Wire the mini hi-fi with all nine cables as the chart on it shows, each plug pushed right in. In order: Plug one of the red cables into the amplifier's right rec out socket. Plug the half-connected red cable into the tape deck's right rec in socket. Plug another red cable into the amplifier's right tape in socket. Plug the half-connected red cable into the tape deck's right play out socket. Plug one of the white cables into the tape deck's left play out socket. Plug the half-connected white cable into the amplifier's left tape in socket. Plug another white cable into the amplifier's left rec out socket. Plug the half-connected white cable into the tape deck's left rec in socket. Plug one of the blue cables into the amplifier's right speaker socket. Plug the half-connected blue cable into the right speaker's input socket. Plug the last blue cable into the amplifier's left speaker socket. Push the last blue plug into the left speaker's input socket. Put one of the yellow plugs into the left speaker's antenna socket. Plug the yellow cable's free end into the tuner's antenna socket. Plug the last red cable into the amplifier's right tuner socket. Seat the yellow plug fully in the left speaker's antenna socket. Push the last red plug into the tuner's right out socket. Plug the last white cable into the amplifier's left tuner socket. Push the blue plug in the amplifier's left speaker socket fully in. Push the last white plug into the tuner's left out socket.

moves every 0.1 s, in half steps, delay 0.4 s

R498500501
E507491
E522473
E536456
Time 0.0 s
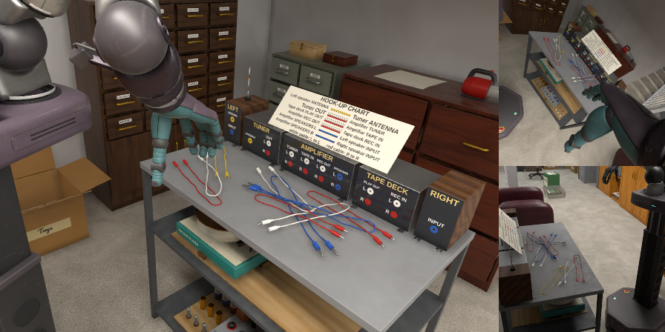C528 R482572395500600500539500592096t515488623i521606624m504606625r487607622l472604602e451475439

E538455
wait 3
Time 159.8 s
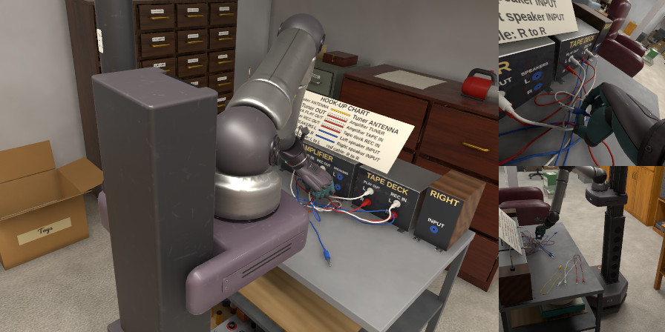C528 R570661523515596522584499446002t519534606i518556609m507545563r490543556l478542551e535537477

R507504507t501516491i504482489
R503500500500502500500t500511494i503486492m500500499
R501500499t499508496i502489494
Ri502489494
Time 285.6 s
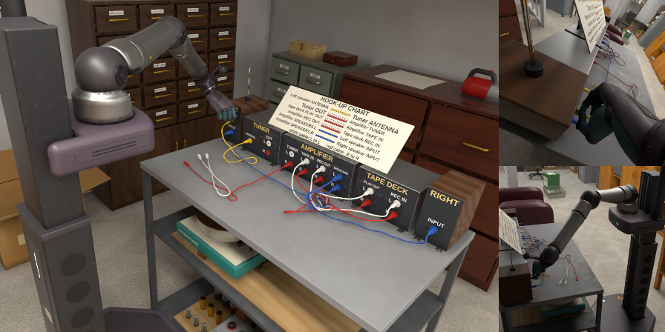C528 R494648637521596520569500427000t517541605i519550607m506544562r490542555l478542550e448554571

Rt500492501i499508501m500500506
Rt500499500i499501500m500501504r500500502l500500502
Rt500501500r500500502
Ri500499500r500500502
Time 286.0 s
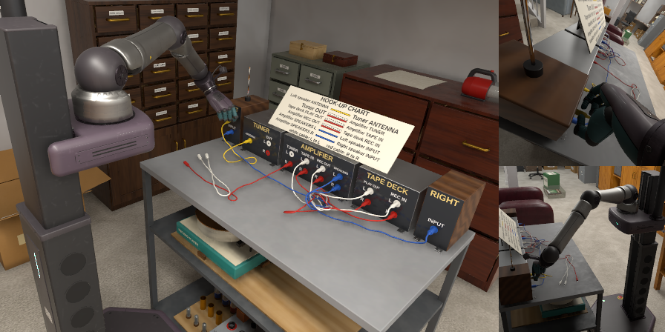C528 R494648637520596520569500427009t517530606i519564608m506543569r490540561l479539557e448554571

Rt500501500i500499500r500500502
Ri500499500
R500500497499500501500i500499500
R498502496497500503500
R500506494t500501501i500499500
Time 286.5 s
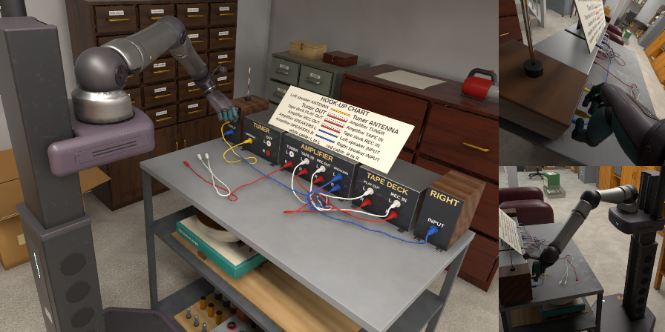C528 R494648637520596520569500427014t517526606i518567608m506544574r490540565l479539559e448554571

R500506494497500503500
R500504494t500501500
hold
hold
hold
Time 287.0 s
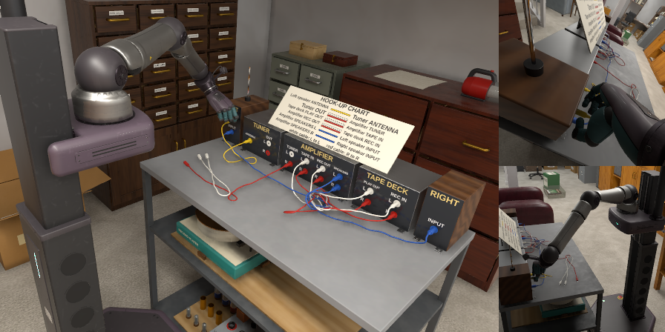C528 R494648637520596519569500427013t517527606i518566608m506544574r490540566l479539559e448554571

R500500497t500504500i500495500
R500502497
Ri500495500
Rt500502500i501495500
Rt500502500i501495500
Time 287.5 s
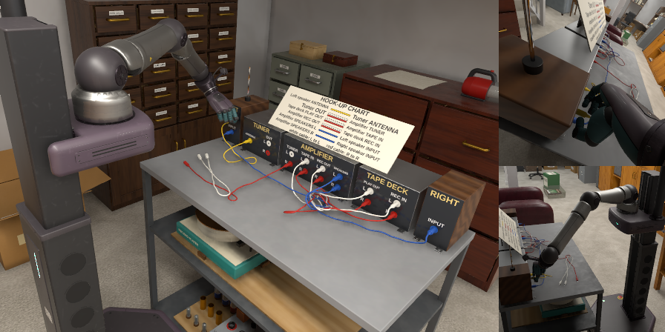C528 R494649637519597518569500427012t517528606i518566608m506544574r490540566l479539559e448555571

Rt500502500i501495500
Rt500503500i500499500
Rt500501500i500499499
R499496499499500501500t501504497i501493496m500500499r500500499l500500499
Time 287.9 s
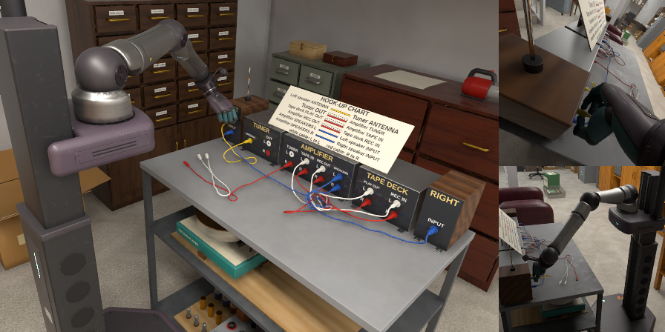C528 R494650637519597518569500427004t517533606i518559608m506544574r490540566l479539559e448556571

R499494499t501510493i502487492m500500497r500500497l501500497
Rt502515491i503484490
R500492500499498501500m500500497r500500497l501501497
R499492501t502516492i500483489m500500497r500500497
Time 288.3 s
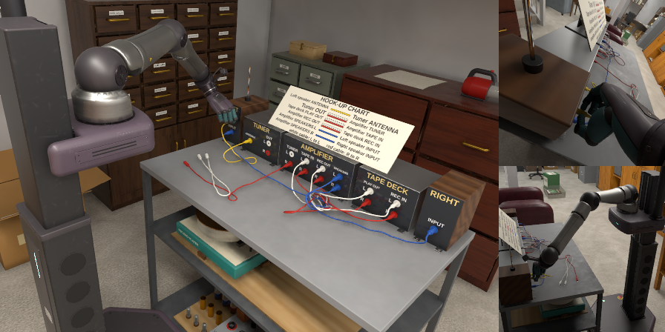C528 R494650637519597518569500427001t517535607i519558608m506544574r490540566l479539559e448556571

Rm500500497l500500498
Rm500500497r499500497l500500498
Rt503516491m500500497l500500498
Rm500500497r500501497l500501498
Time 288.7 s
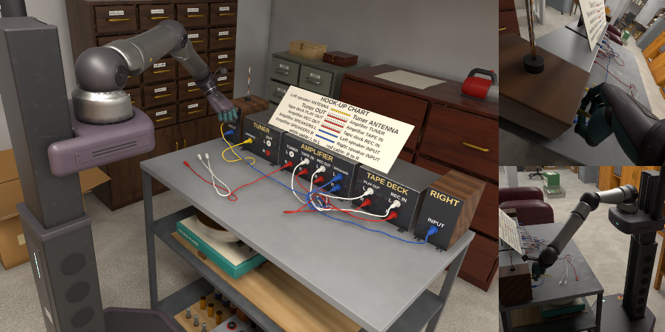C528 R494649637518597517569500428000t517535606i520556608m506544570r491540562l479540556e448556571

hold
Rm500500497l500501498
Rt502519488i504482486m500501498r499501499
R503496500t503521487i505480485m500501498l500501499
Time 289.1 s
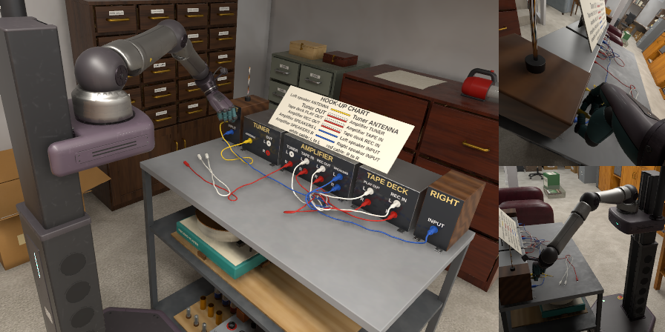C528 R494649637517597517569500428000t517535606i519555608m506544566r490540559l479540553e448556571

R504494504t503521486i505480484r500502499
R509494508
R512494511i505479484
R514494511
R516494512
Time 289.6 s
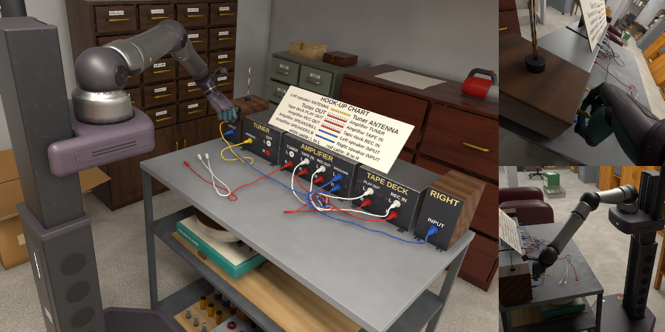C528 R494649637517597517569500428000t517535606i519555608m506545563r490541557l478541551e448556571

hold
hold
hold
hold
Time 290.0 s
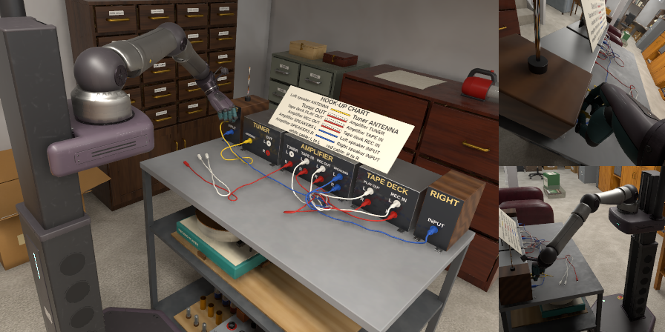C528 R494649638517597516569500428000t516536606i518556609m506545563r490543556l478542551e448559571

hold
R506496503t503511494i503488493
R500498497t501500500i500499500
Rt500498500i500502500
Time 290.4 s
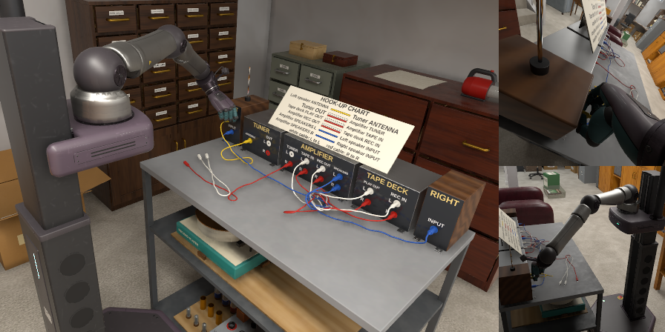C528 R495649638517597516569500428000t515536605i518556609m506545563r490543556l478542551e448560571

R498500496t500496500i499504500
R497500494t501494500i499507499m500499503r500499502l500499501
R493498490t502495501i499506499m500499507r500497503l501497503
R481496479503500497500t502499501i500503499m500498507r500498506l500499504
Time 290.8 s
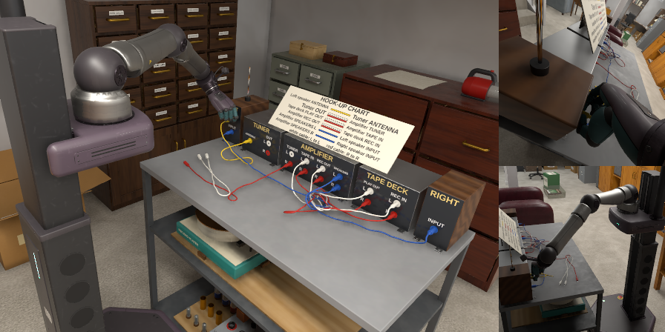C528 R495649638518597517569500428000t514536606i518557609m506545563r490543556l478542551e449559571

R471496467506500494500i500500499m500500506r500499504l500499503
R472496468506500494500t501501500i500499500m500500505l500501504
Rr500500502l501499504
Rl501499504
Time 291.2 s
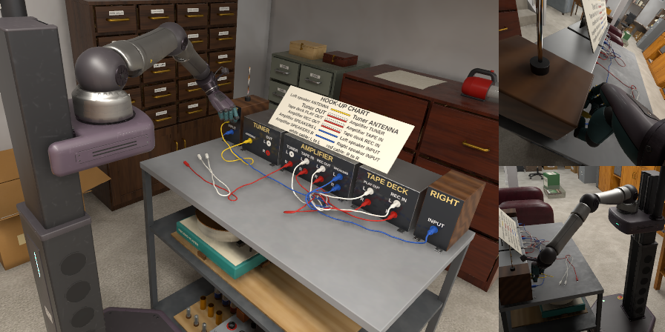C528 R494649638518597517569500428009t516530606i518564608m506544568r490541559l479540553e449558571

Rr500500502
R498498496r500500502l500500501
Rr500500502
hold
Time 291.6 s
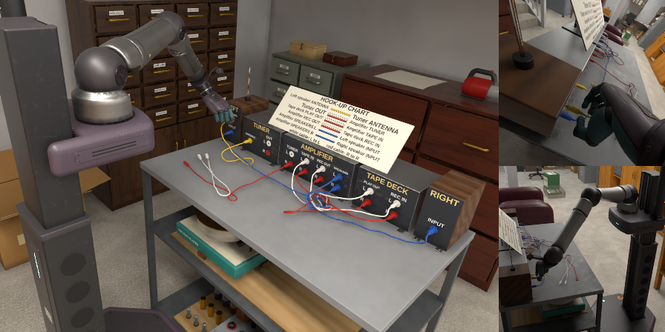C528 R491649634520596519569500428008t517531606i518564608m506543573r490540563l479539558e448550570

Rt501505500i501495500
R498504496
R498508493t500504500i500495500
Ri501495500
R497504494i501495500
R498500496t500501500i501494500
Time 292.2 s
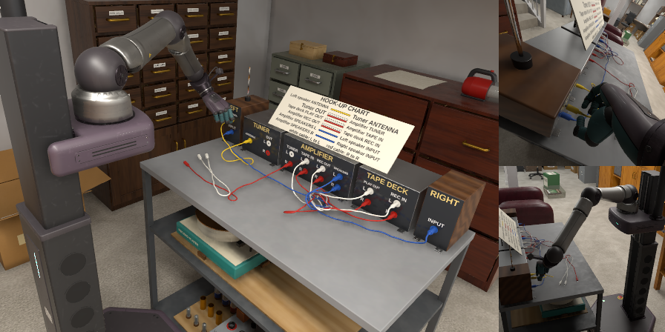C528 R490649634520596519569500428006t517532606i518562608m506543574r491540565l479539560e447550570

Rt500502500i500495499
R500498497t500503500i499500499
R501498499t501503498i501495497
R503494500t501503497m500500499r500500499l500500499
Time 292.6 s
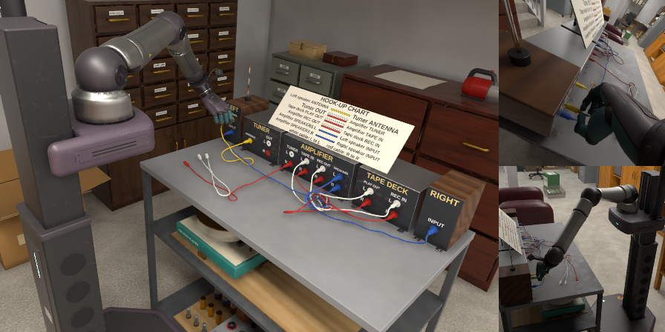C528 R490650634520596519569500428000t517536606i519556608m506543574r491540565l479539560e447550570

R501492501m500500498l500500498
R501490501t501504498i501494497r500500498
Rm500500498
R503494500503500500500t501506498i501493496l500501499
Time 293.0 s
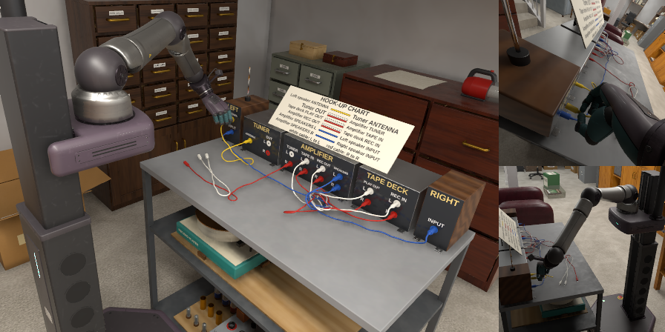C528 R490650633520596519569500428000t517538607i519553608m506543574r491540565l479539560e447550570

Ri501492495r499501499
Rt501507496m500500499l501500499
R501496499i502491494r500500499
hold
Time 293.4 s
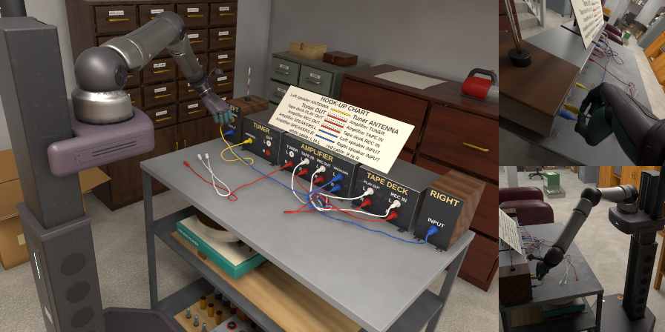C528 R490649634520596519569500428000t518537606i519553609m507543572r491540564l479539558e447550570

Rt501509495i502490493m500500499r500500499l500500499
hold
Ri502489493
R501496501500500500500t500505498i500494497
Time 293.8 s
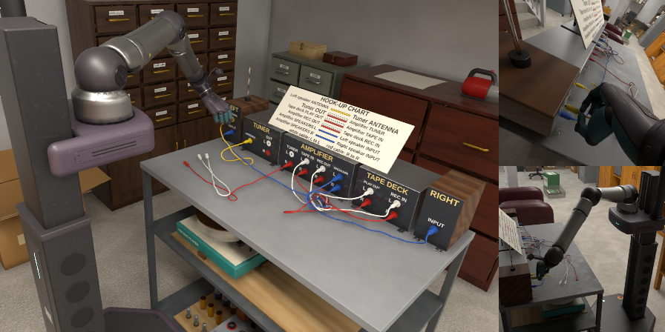C528 R490649634520596520569500428000t517537606i519553609m507543570r490541563l479540557e448550570

Rt500499500i499500500m500500501
Rt500497500i500503500
Rt500495501i500505500
Rt500494500i499510499m500500501r500500502l500500501
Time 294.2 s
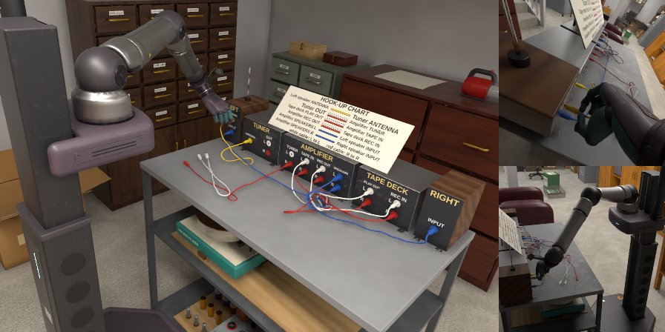C528 R490649634520596520569500428000t518537606i520553609m507543569r490541562l479540556e448550570

Rt500498500i499507499m500500502l500500502
Rm500500503r500500502l501499502
Rr500500502l500500502
Rr500500502l500500502
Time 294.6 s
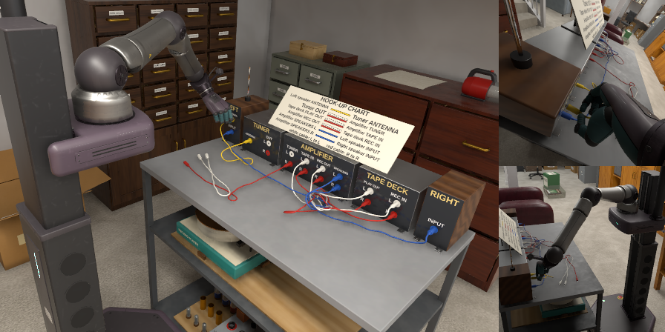C528 R490649634520596520569500428000t517535606i519554609m507543570r490541562l479540556e448550570

Rm500500501
hold
hold
R498500496
R498504496
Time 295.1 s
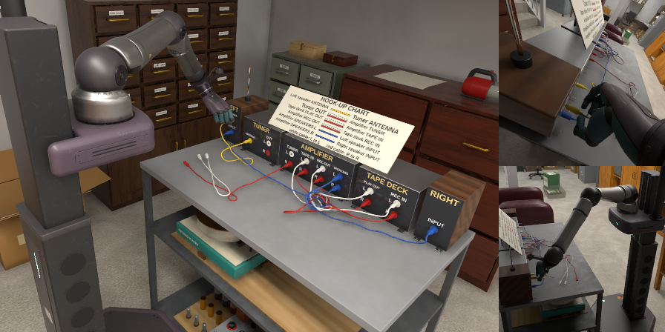C528 R490649634520596520569500428006t517532606i518563608m507543573r490540565l478539559e448550570

R497508494
R497510494
R497508494
R498504496
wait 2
Rt500501500i500499500
